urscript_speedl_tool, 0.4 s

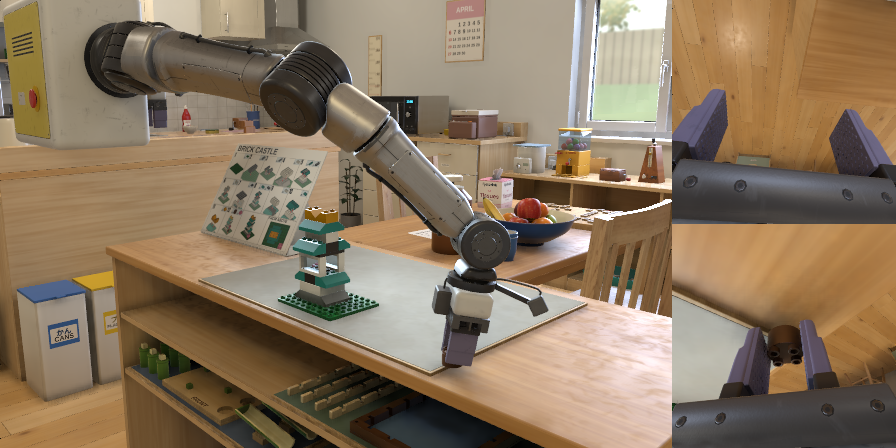R 179 378 900, -15 99 1, -2 0 -100, 30. L -548 80 1933, 0 100 0, 62 0 -78, 94. Base. Camera 413, 0 20 98, 100 1 0

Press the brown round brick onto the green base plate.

speedl(in_tool([-0.137, -0.141, -0.044, 0.09, 0.00, 0.62]), a=5) # right
rq_move(205) # right
speedl(in_tool([0.000, 0.000, 0.000, 0.00, 0.00, 0.00]), a=5) # left
rq_move(0) # left
set_base([0.000, 0.000, 0.000])
